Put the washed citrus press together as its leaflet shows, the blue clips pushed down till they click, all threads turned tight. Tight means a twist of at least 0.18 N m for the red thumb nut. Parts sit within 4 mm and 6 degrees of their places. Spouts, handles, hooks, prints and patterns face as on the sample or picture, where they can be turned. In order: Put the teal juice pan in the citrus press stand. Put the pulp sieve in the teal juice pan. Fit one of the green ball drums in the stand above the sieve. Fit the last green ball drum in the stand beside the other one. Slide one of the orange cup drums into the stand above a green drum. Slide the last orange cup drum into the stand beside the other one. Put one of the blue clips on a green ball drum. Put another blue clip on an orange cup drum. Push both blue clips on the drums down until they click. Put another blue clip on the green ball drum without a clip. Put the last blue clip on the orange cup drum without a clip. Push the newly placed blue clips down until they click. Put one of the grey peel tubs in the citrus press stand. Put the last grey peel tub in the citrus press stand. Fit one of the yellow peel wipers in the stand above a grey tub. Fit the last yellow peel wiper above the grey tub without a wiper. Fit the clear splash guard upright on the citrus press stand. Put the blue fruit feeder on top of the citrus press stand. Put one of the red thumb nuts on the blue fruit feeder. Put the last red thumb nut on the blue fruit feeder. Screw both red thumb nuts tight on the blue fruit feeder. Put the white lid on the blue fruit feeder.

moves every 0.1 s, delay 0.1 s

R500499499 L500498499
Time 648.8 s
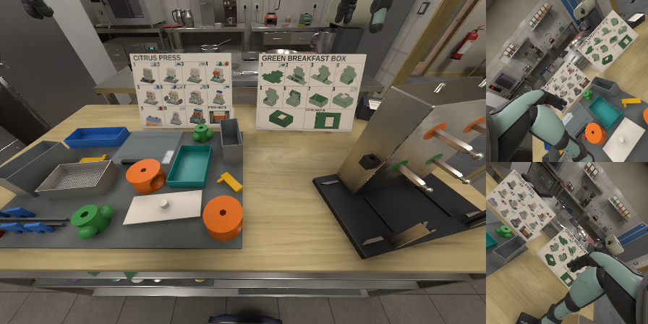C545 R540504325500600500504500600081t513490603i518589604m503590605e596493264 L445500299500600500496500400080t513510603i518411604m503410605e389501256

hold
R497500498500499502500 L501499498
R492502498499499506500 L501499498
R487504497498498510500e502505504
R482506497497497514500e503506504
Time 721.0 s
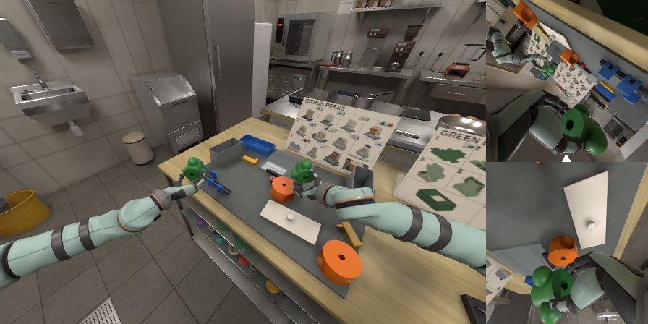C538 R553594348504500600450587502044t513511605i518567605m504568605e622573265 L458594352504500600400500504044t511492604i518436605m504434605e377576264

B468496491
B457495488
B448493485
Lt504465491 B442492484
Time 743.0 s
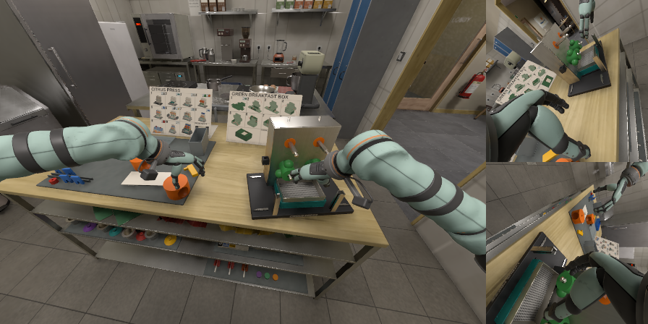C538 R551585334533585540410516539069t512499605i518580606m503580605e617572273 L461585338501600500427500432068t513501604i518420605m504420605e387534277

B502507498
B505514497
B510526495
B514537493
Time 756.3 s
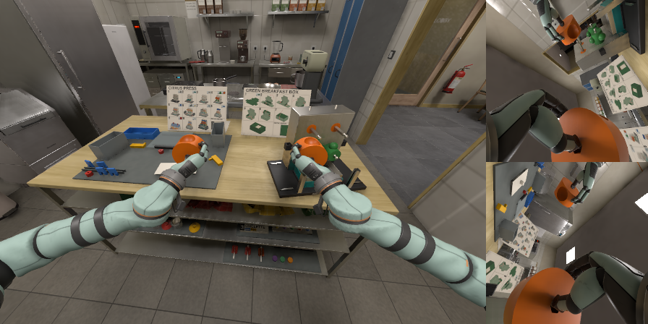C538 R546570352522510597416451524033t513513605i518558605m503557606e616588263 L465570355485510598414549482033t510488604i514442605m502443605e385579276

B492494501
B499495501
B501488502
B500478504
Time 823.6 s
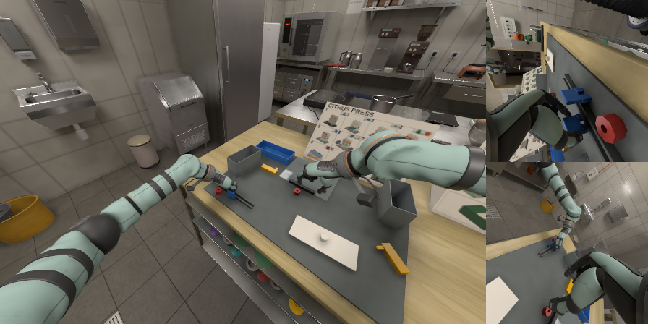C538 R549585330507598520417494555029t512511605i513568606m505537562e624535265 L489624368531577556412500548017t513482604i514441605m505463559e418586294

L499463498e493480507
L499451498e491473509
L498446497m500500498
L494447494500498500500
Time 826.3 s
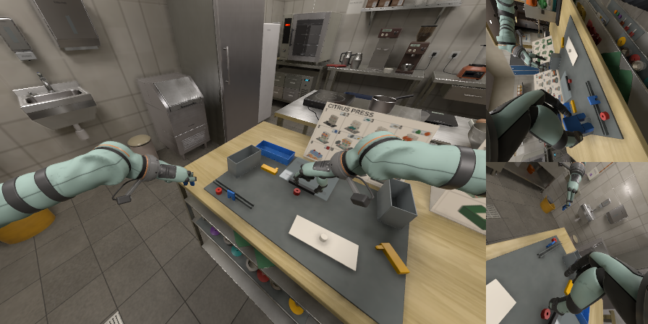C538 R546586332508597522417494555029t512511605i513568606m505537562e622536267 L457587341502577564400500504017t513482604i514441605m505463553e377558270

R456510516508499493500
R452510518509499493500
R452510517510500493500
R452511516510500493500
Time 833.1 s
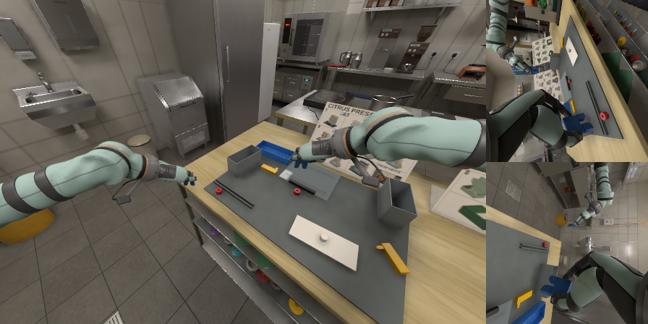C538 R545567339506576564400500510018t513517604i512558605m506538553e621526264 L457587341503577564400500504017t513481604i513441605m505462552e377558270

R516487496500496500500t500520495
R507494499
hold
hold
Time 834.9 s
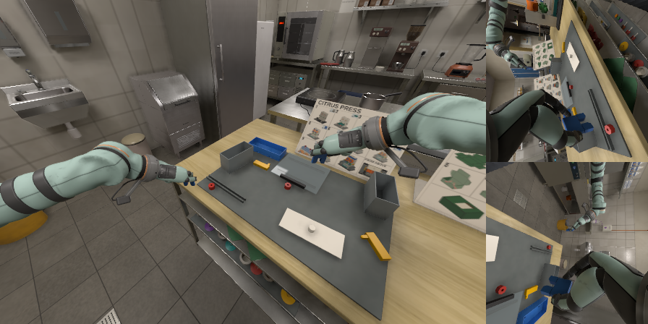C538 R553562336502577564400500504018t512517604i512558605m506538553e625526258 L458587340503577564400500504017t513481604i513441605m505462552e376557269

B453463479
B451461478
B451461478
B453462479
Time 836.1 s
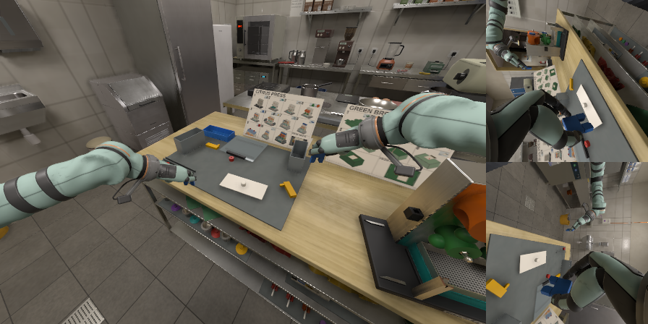C538 R552562338502577564400500503018t512517604i512558605m506538553e624526259 L457587341503577564400500504017t513481604i513441605m505462552e376558271

B478475488
Rt502521495i503481494 B471467485
B464460482
B460456480
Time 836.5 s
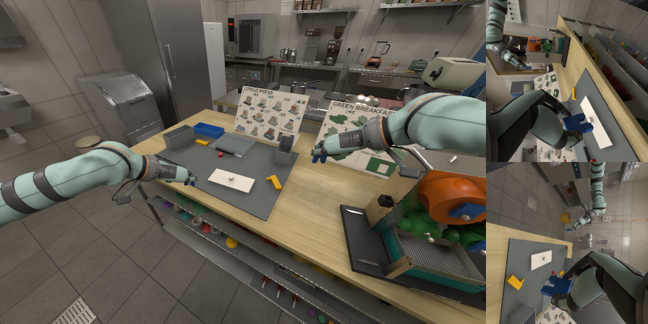C538 R553561336502576564400500504018t512517604i512558605m506538553e624526258 L458587340503577564400500504017t513481604i513441605m505462552e375557270

B458454479
B458454479
B460455479
B463458481
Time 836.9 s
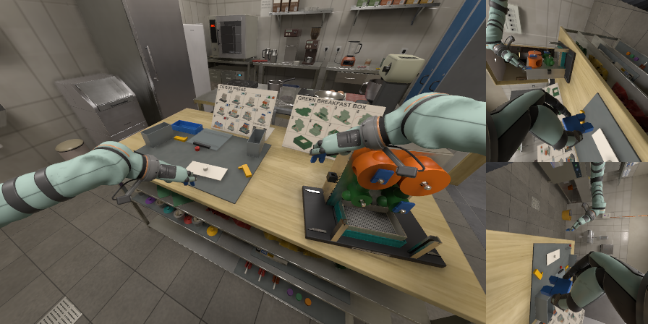C538 R552562337502576564400500503018t512517604i512558605m506538553e622526261 L457587341503577564400500504017t513481604i513441605m505462552e374558271

B467464483
B474471486
B481478490
Lt501481495 B489487495
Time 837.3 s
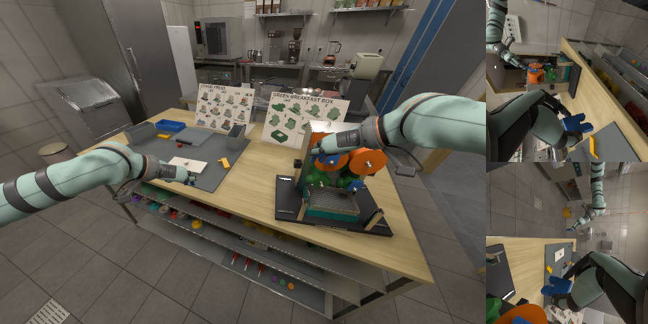C538 R552562338502576565400499503018t512517604i512558605m506538553e622526261 L457587342502577564400500504017t513481604i513441605m505462552e374558272

B496494498
B498490496
B495478492
B491465487
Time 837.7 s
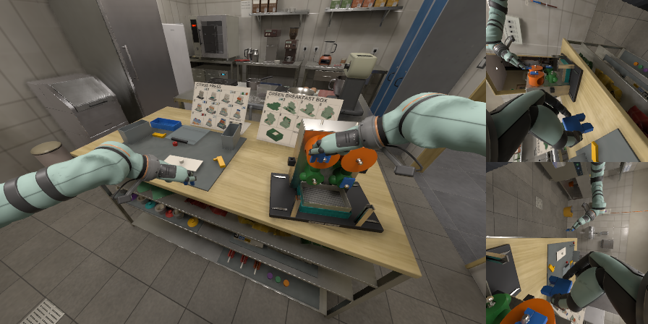C538 R553562338503577564400501503018t512517604i512558605m506538553e626526258 L458588341503577564400501504017t513481604i513441605m505462552e378558269

B487454483
B485447480
B484443479
B484442478
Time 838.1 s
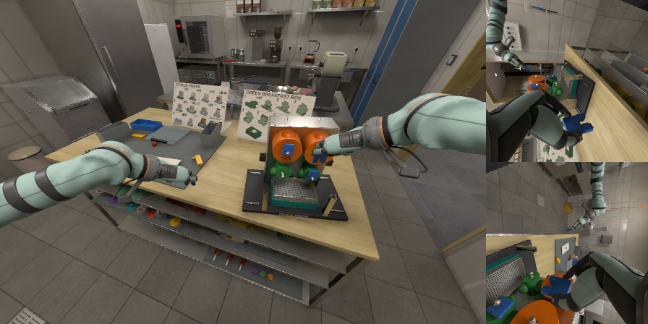C538 R553562337502576565400499504018t512517604i512558605m506538553e621526259 L458587341502577564400500504017t513481604i513441605m505462552e373558271

B485444479
B487451482
B489460485
B492470489
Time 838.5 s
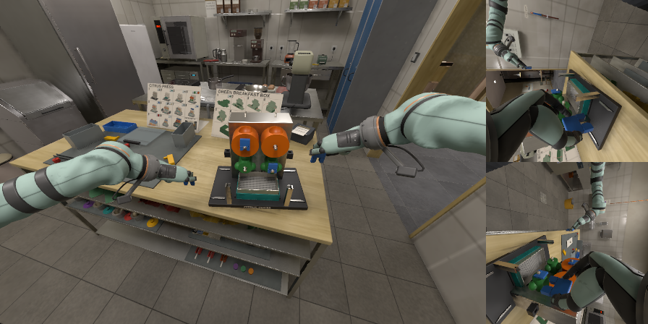C538 R552562337502576564400499503018t512517604i512558605m506538553e621526259 L457587341502577564400500504017t513481604i513441605m505462552e373558270

B496483493
hold
hold
hold
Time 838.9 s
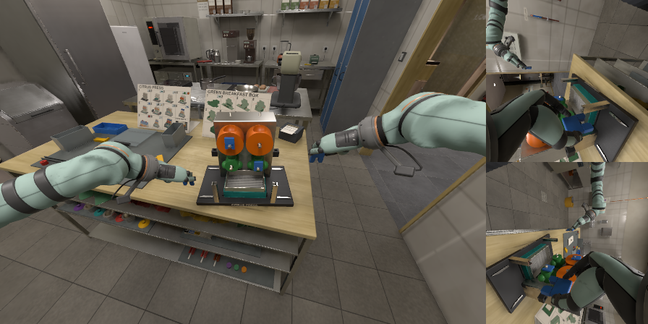C538 R551562338502576564400500503018t512517604i512558605m506538553e623526259 L456587341502577564400500504017t513481604i513441605m505462552e375558270

hold
hold
hold
hold
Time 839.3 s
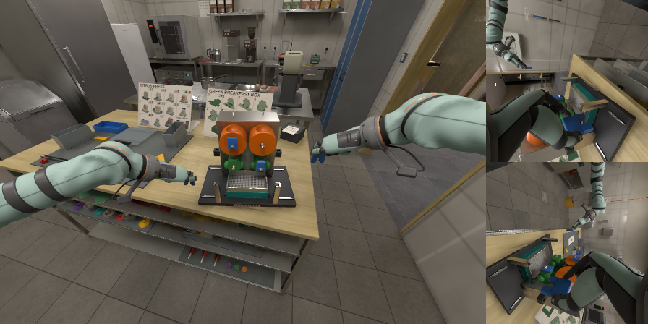C538 R552562337502576564400500504018t512517604i512558605m506538553e625526257 L457587341503577564400500504017t513481604i513441605m505462552e377558270

hold
hold
hold
R490498503 L510498502
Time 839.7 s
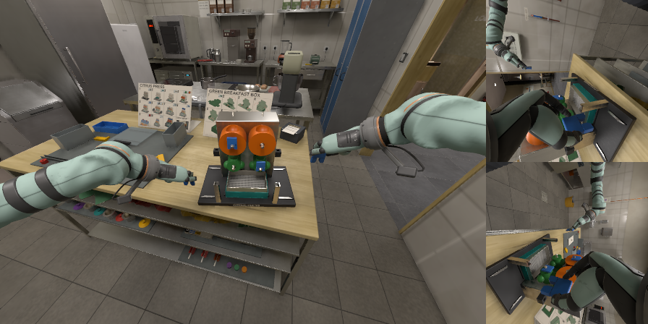C538 R552562337502577564400500503018t512517604i512558605m506538553e625526257 L457587341503577564400500504017t513481604i513441605m505462552e377558270

R479498508 L522498506501500500500
R467499514 L533499512501499500500
R457500518 L540499516501499499500
R453499519500500500500 L544499517502499499500
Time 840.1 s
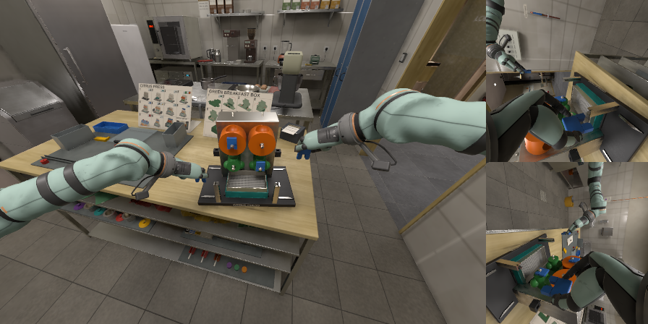C538 R541562343502577564400500503018t512517604i512558605m506538553e620526266 L468587345502576565400500503017t513481604i513441605m505462552e382561278

R453498519e464496538 L545498517
R455498521500500500500t503521494e461495535 L543498519502499499500
R460498524e461500532 L537498523
R475499527 L523499526501499500500
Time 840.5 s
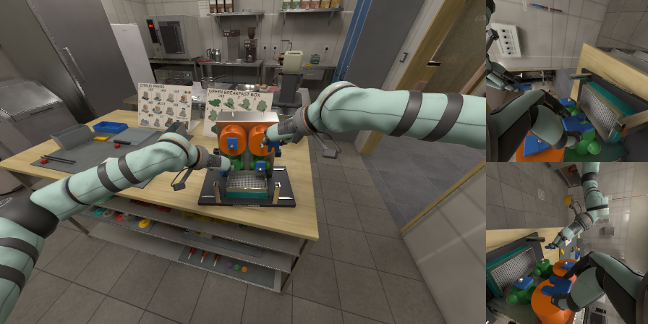C538 R521562352503577563400500503018t513517604i512558605m506538553e605524282 L487587354502575566400501502017t513481604i513441605m505462552e398566292

R490500528 L510500527
R498502525 L503502524
R501505519 L500504518
R501504510 L500502509
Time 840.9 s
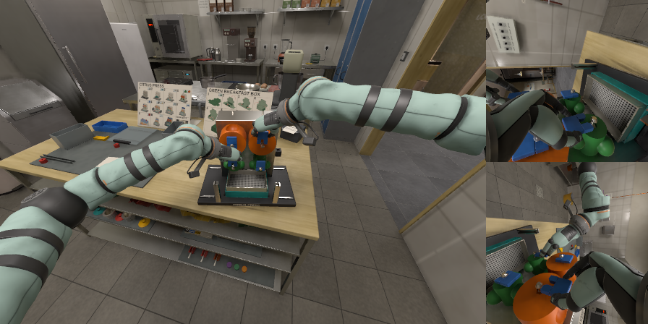C538 R517563364502577563400500503018t513517604i512558605m506538553e595526290 L491588365501575566400501501017t513481604i513441605m505462552e408566297

hold
hold
R500498498500501500500
hold
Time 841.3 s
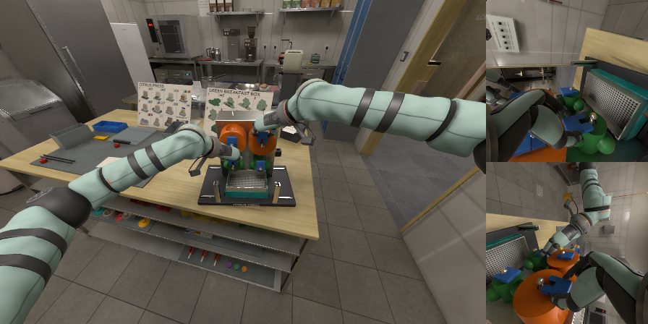C538 R517564366503577563400500504018t513517604i512558605m506538553e594528291 L491589367501575566400501501017t513481604i513441605m505462552e409567298

L500499499
hold
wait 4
R500498498t500521495
hold
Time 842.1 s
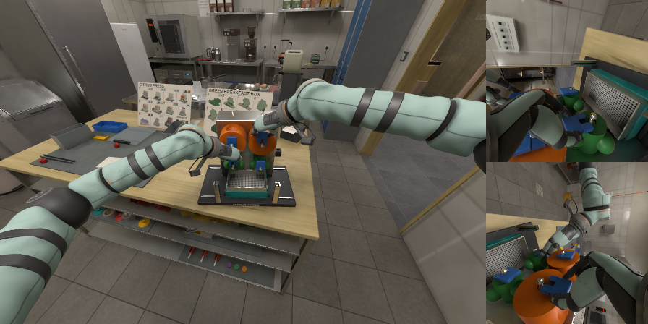C538 R517564366503577563400500504018t513517604i512558605m506538553e594528291 L491589367501575566400501501017t513481604i513441605m505462552e409567298

hold
R501500499502498499500 L500501499499501500500
R502503499503497498500 L500504499498502500500
R502505499502498498500 L500505500498501500500
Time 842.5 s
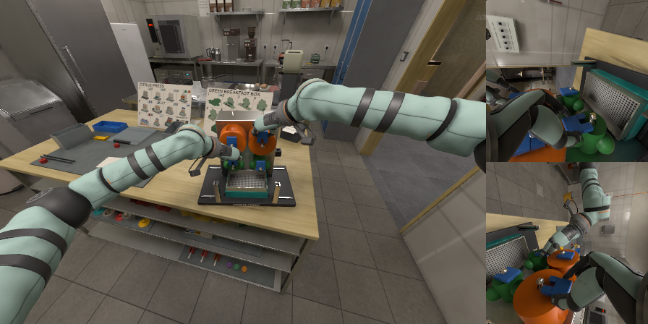C538 R517564366503577564400501503018t512517605i512558605m506538553e594528291 L492589367502575566400501502017t513481604i513441605m505462552e410567298

R501506499501499499500 L500505499
R500507499 L500506498
R499507498501500500500 L500507498
R500507498 L500507499
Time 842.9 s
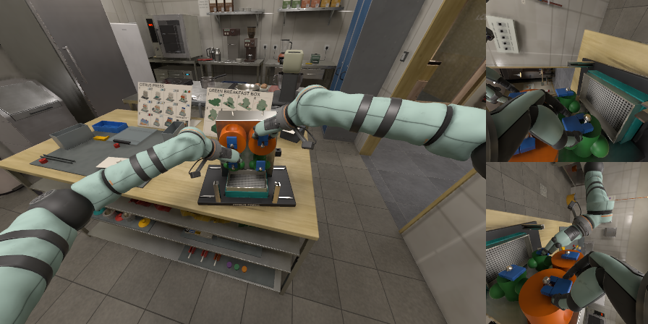C538 R517567366503575566400502501018t512517605i512558605m506538553e595530291 L491593367502576565400501503017t513481604i513441605m505462552e410568298

R500507499501500500500 L500507499
R500504499
hold
hold
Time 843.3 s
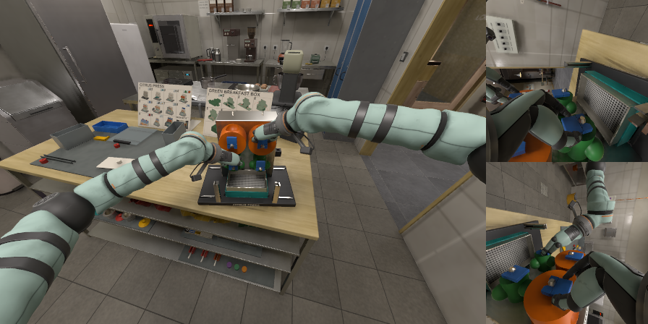C538 R517570366502574567400502501018t511517605i512558605m506538553e595532292 L492595367503576565400501503017t511481604i512441605m505462552e410570298

L500501500
Rt504521494
hold
Lt505481495i503519495
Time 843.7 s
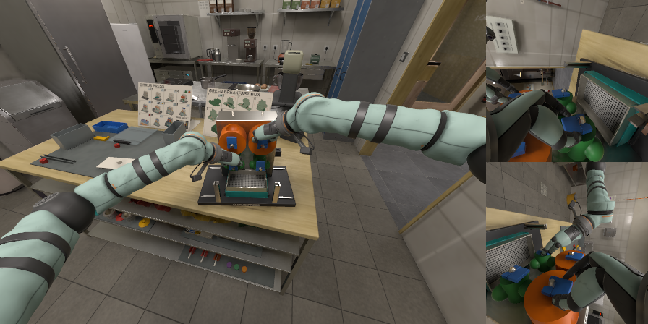C538 R517570366502574567400502501018t511517604i512558605m506538553e595532292 L492595367503576565400501503017t511481604i512441605m505462552e410570298

hold
Rt503516496i502485496 Lt504486497i502515497
Rt501505499i501495499 Lt500495499i500505499
Rt500499500i500501500 Lt499501500i499500500
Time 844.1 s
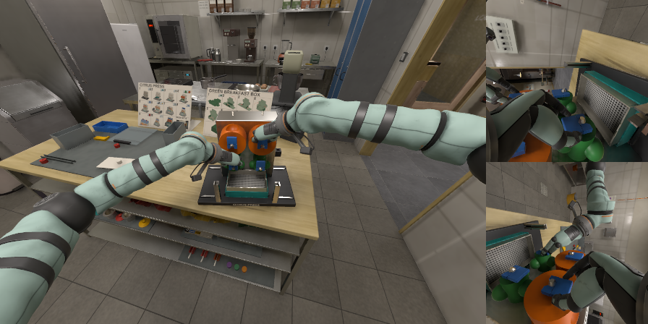C538 R517570366502574567400502501018t511517604i512558605m506538553e595532292 L492595367503576565400501503017t512481604i513440606m505462552e410570298

Rt500499500i500501500 Lt500501500i500499500
Rt500499500i500502500 Lt500502500i500498500
Rt500498500i500502500 Lt500502500i500498500
Rt500495500i500507500m500500501 Lt500505500i500495500m500500502
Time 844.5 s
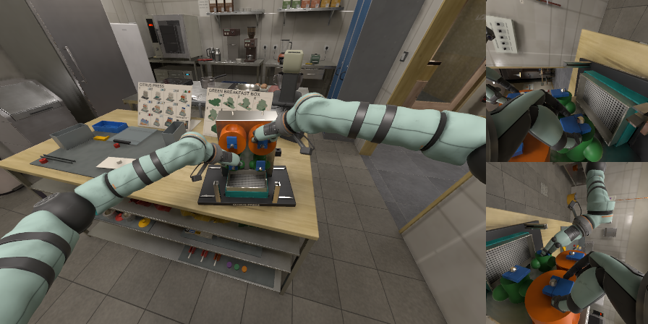C538 R517570366502574567400502501022t511515604i512560606m506538553e595532292 L492596367502576564400501503021t511484604i512438606m505462552e410570297

Rt501493500i500507500m500499504 Lt501505500i500495500m500501505
Rt502496500i501505500m500498506 Lt502504500i501496500
Rt502500500m500499506 Lm500500505
Rm500500505 Lm500500505
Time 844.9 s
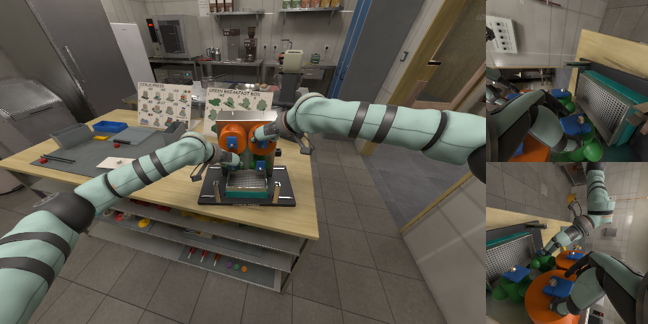C538 R517570366503574567400503501030t512509604i512567606m506537557e595532291 L492596367502576565400501503027t511488604i512433606m505463556e410570297

L500499499m500500505
R500497499 L500498499
R500491499499501501500 L500491499
R501484499m500500501 L500483499
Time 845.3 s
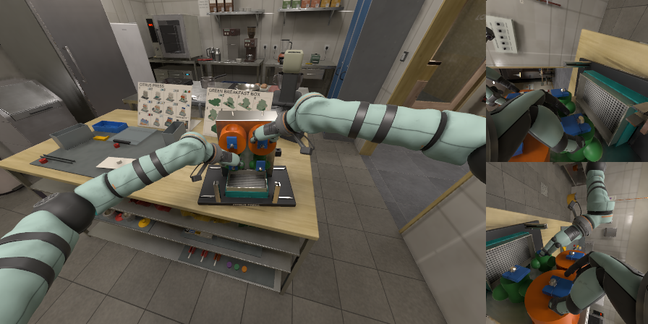C538 R517570366503574567400503501029t513511604i513568606m506537562e595531291 L492596367502576564400501503028t512489604i513433606m505463562e410570297

R501481500498501502500 L500481499500501501500
R502481500498501502500 L500481500
R504484499499501501500 L497485500
R507489499 L493490499
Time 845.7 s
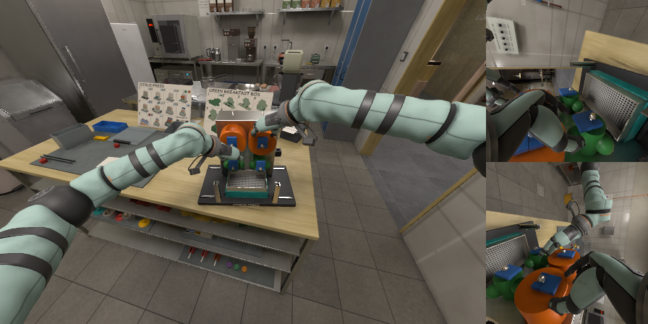C538 R518563366502576565400500502029t513511604i513568606m506537562e595529291 L492588367502576564400500504028t512489604i513432606m505463562e410566299

R511494498e506499496 L488493499
R514498498e508500495 L485497499
R513501498 L488501499
R508504498 L492504499
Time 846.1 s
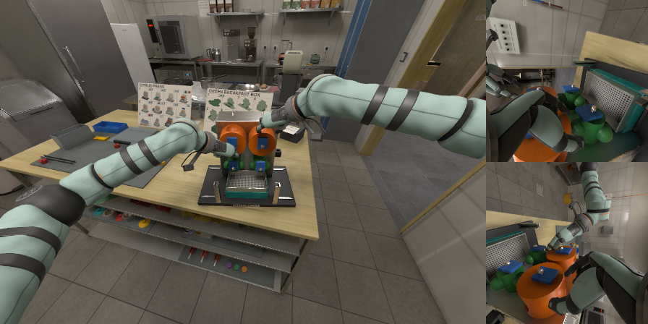C538 R522561367502576565400500503029t513511604i513568606m506537562e598528289 L487587368502576564400500504028t512489604i513432606m505463562e407565297

R504506499 L496506499
R501507499 L499507499
R500507499 L500507500
R500507500 L500507500
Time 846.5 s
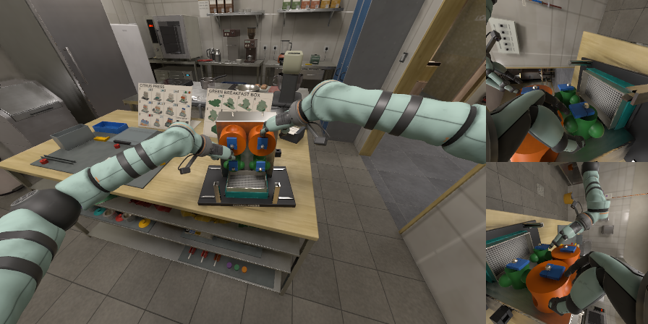C538 R525564367502576565400500503029t513511604i513568606m506537562e600530289 L485589368502576564400500504028t512489604i513432606m505463562e406566296

R500509500 L500509500
R500512502 L500512501
R500514503 L499514503
R501516504i503499500 L500516504
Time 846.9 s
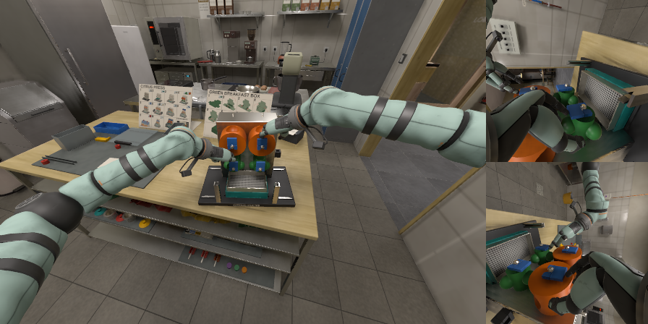C538 R525566368501576565400499503029t513511604i511568605m506537562e600532291 L485591369503576565400501504029t512489604i511432605m505463562e406568298

R500517505 L500517504i503501500
hold
Ri504498501 Li504501500
Li504502501
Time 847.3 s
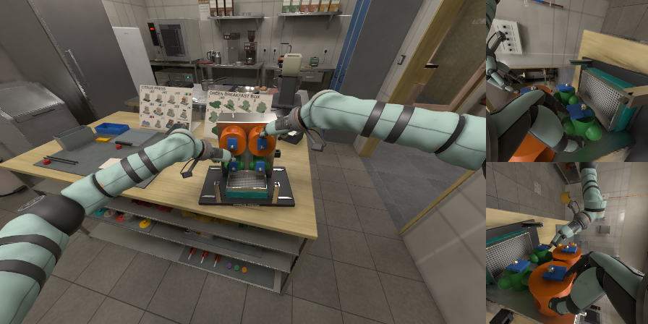C538 R525566369500575566400496504029t513511604i511569604m506537562e600534292 L485592371505575566400504503029t512489604i511432604m505463562e406570299

Ri505497501
Li505502502
R500514504i505497502 L500514504
R500506504i506497502 L500506503i506503502
R501497500 L499497500
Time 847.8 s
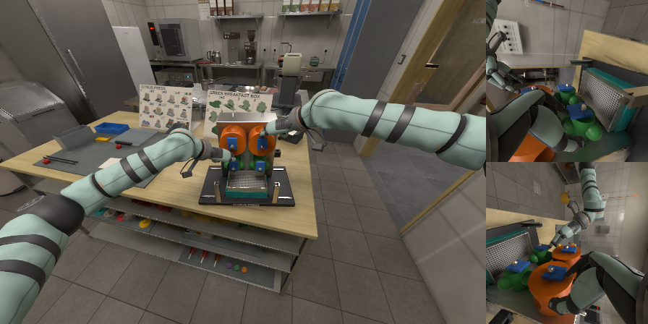C538 R525566369500575566400496503029t513511604i511568605m506537562e600533292 L485592370505575566400504503029t512489604i511432605m505463562e406570298

R501489486497501496500i506497501 L498488485497499504500
R503483468497502498500 L496483468497498502500
R509482460495506501500i501498500e517478479 L489483462495494499500i501501500
R516488463491510503500i497501499e516483480 L483488465491490498500i497499499
